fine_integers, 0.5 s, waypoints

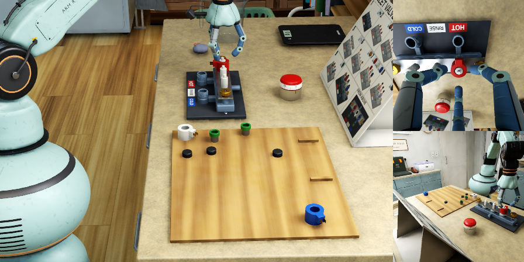R 421 -496 973, 1 -1 -100, 86 -52 1, 50, tips 0 -32 147, 29 17 147, -29 17 147. Base. Camera -1283 -414 1697, 87 0 -50, -1 -100 -2
42145,-49556,97310,27286,15404,49,4991,0,-3246,14688,2880,1675,14673,-2852,1677,14665,0,0,0

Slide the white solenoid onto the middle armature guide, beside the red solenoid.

36541,-47472,100747,26804,16344,31,6200,0,-3946,14688,3380,1975,14673,-3352,1977,14665,23,2,-1
